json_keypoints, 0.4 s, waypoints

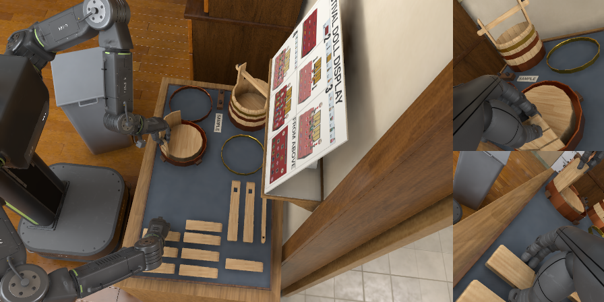R 494 -216 26, 0 0 -100, 0 100 0, 36, tips 13 15 105, 20 64 105, 5 64 105, -9 34 55, -18 33 50. L 481 71 130, 18 -12 -98, -68 -73 -4, 3, tips 13 -30 105, 20 -45 106, 5 -46 105, -8 -36 47, -18 -36 43. Base. Camera 669 -495 1183, 2 46 -89, 99 8 6
{"right": {"points": [494.6, -216.2, 145.8, 494.4, -244.4, 25.8, 494.2, -188.1, 25.8], "thumb": [12.5, 14.9, 104.6], "index": [19.9, 63.8, 105.5], "middle": [5.2, 63.7, 105.4], "ring": [-8.7, 34.1, 55.4], "little": [-18.3, 33.3, 49.6]}, "left": {"points": [459.7, 85.1, 247.7, 473.3, 62.5, 130.1, 488.8, 79.2, 130.9], "thumb": [12.7, -30.4, 104.7], "index": [20.4, -45.4, 105.9], "middle": [4.8, -46.2, 105.4], "ring": [-8.5, -35.7, 47.0], "little": [-18.3, -35.5, 42.9]}, "base": [0.0, 0.0, 0.000]}

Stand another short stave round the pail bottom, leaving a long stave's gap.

{"right": {"points": [493.9, -216.4, 142.4, 494.4, -233.2, 22.5, 494.3, -200.1, 22.4], "thumb": [12.5, 21.2, 104.6], "index": [19.9, 56.9, 105.5], "middle": [5.2, 56.8, 105.5], "ring": [-8.7, 34.1, 55.6], "little": [-18.1, 33.3, 49.6]}, "left": {"points": [459.2, 85.8, 242.4, 471.0, 61.3, 124.6, 490.1, 81.9, 125.6], "thumb": [12.6, -27.4, 104.8], "index": [20.5, -48.7, 105.9], "middle": [4.8, -49.4, 105.4], "ring": [-8.6, -35.5, 46.8], "little": [-18.0, -35.5, 42.9]}, "base": [-0.1, 0.0, 0.000]}
